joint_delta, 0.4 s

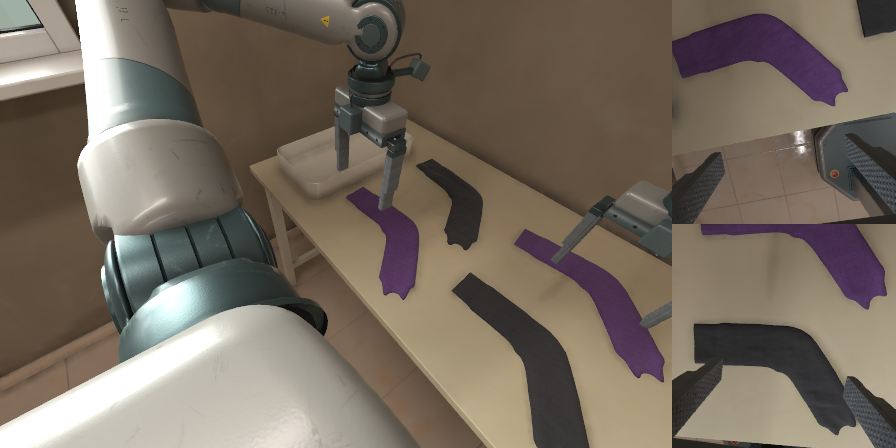R joints 89 10 -81 90 -91 99 -101, 595 41 1014, 0 0 -100, 0 -100 0, 128. L joints -10 112 16 134 -71 78 -133, 383 414 1066, 0 0 -100, 0 -100 0, 128. Torso joints 709. Base. Head 57 48. Camera 98 71 1433, 37 56 -74, 84 -55 0

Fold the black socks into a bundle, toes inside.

R500501500500500500500500 L499501501500500499501500 B506593511
